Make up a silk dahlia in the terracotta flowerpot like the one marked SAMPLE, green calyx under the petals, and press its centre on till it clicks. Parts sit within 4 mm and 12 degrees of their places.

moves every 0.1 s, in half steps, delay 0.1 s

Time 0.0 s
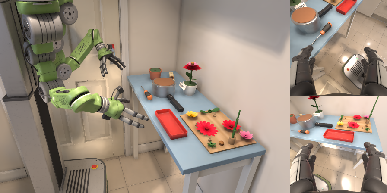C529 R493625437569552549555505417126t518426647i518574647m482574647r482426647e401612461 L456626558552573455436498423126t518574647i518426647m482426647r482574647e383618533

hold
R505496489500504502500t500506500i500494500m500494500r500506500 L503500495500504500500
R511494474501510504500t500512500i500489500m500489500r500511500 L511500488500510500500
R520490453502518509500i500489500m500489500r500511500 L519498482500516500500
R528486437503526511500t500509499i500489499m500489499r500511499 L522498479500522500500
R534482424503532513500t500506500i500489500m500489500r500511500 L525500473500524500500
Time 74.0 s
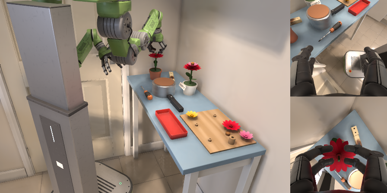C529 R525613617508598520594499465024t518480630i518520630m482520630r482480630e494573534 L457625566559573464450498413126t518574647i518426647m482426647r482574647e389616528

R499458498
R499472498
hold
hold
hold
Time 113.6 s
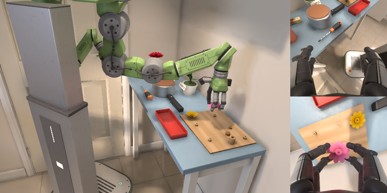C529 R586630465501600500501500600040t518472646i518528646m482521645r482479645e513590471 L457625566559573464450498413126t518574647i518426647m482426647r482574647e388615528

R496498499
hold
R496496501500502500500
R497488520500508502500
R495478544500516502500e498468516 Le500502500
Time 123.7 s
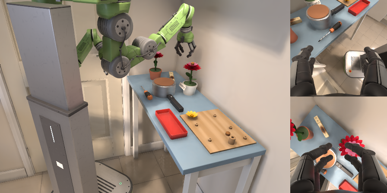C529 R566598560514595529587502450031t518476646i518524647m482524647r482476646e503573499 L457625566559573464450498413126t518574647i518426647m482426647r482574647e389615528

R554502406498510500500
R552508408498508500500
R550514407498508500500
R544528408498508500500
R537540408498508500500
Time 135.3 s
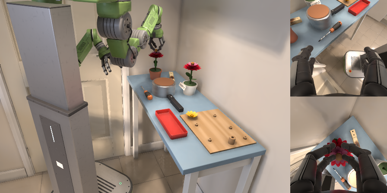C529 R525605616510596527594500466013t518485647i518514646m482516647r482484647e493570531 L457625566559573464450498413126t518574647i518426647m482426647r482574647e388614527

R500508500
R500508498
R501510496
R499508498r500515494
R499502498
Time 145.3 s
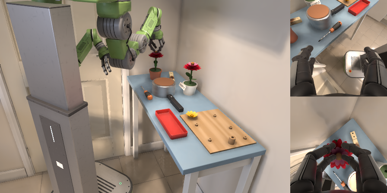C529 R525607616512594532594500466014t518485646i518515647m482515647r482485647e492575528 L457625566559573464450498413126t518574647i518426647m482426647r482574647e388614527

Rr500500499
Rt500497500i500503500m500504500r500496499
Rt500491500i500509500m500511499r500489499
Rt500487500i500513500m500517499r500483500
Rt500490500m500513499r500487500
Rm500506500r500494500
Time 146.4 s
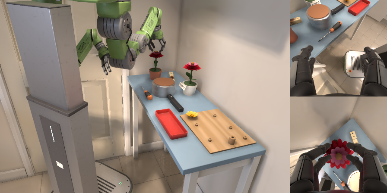C529 R525605616512594532594500466040t518472647i518528647m482528647r482471647e492574528 L457625566559573464450498413126t518574647i518426647m482426647r482574647e388614527

R498444491
R494428482
R489420470
R484424457
R483438452
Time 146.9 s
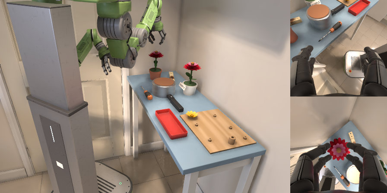C529 R523588612512594533594500466040t518472647i518528647m482528647r482472647e491565526 L457625566559573464450498413126t518574647i518426647m482426647r482574647e388614527

R485456459
R490470473
R495488486
R498496493
hold
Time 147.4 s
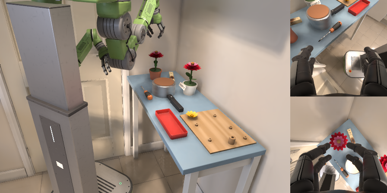C529 R520580604512594532594500466040t518472647i518528647m482528647r482472647e490561523 L457625566559573464450498413126t518574647i518426647m482426647r482574647e388614527

R499498498
hold
hold
hold
hold
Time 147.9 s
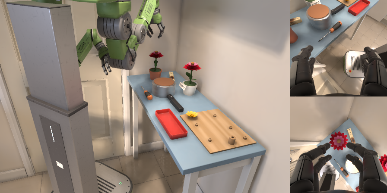C529 R520580604512594532594500466040t518472647i518528647m482528647r482472647e490561523 L457625566559573464450498413126t518574647i518426647m482426647r482574647e388614527

hold
hold
hold
hold
hold
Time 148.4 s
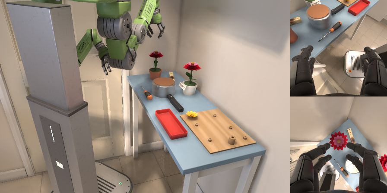C529 R520580604512594532594500466040t518472647i518528647m482528647r482472647e490561523 L457625566559573464450498413126t518574647i518426647m482426647r482574647e388614527

done
